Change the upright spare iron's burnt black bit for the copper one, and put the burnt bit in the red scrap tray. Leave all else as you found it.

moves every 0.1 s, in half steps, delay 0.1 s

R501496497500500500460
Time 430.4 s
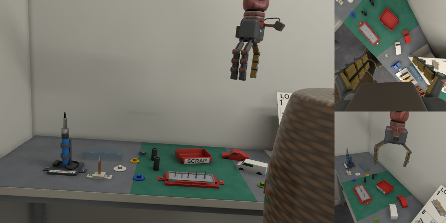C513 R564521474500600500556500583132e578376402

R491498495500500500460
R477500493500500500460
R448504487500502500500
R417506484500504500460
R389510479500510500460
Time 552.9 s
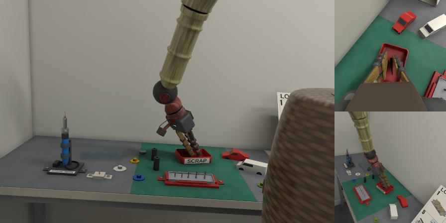C513 R532593498546583532557500418020e532446430

R483436477492500511540
R485438478482500524540
R490450478476500533540
R498456481472500540537
R500452480472500540500
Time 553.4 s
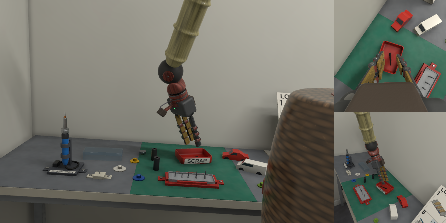C513 R528580493533591524558501418042e537429428

R502442475472502540500
R504430467473502537500
R508416461479500530500
R514412458485500520500
R512428464
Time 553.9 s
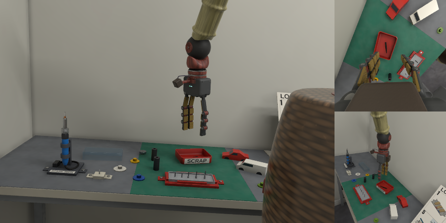C513 R529566487504600504557501418070e552410429

R509452476497500504500
R503476488
R500490496
hold
hold
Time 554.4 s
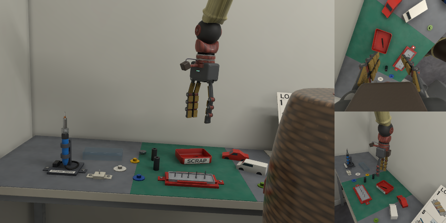C513 R531555482500600501557501418070e556401424

hold
hold
hold
hold
R501496497
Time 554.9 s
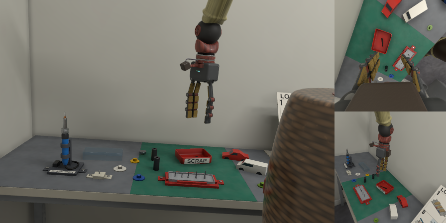C513 R531555482500600501557501418070e556401424

hold
hold
hold
hold
hold
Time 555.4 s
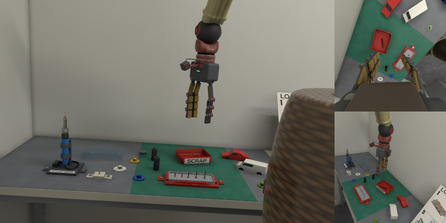C513 R531555482500600501557501418070e556401424

hold
hold
hold
hold
hold
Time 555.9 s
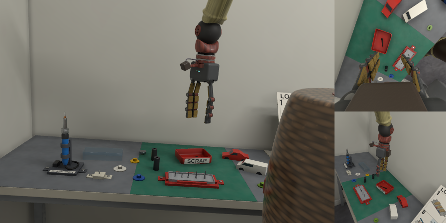C513 R531555482500600501557501418070e556401424

done
